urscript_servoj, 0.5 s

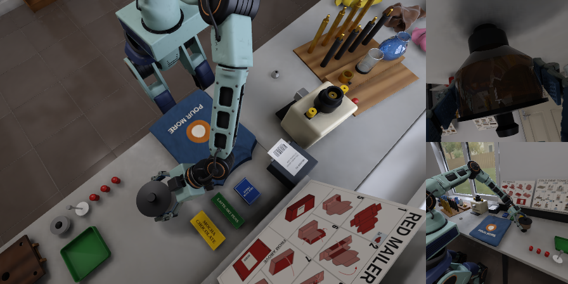R joints 2 69 -32 83 -33 44 124, 460 -419 73, -31 -73 -61, 92 -40 1, 102. Torso joints 354. Base. Camera 651 -308 759, -29 22 -93, 68 73 -4
servoj([0.0263, 1.2118, -0.5608, 1.4447, -0.5742, 0.7636, 2.1645])
rq_move(67)
set_torso([0.354])
set_base([0.000, 0.000, 0.0000])

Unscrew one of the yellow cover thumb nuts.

rq_move(0)
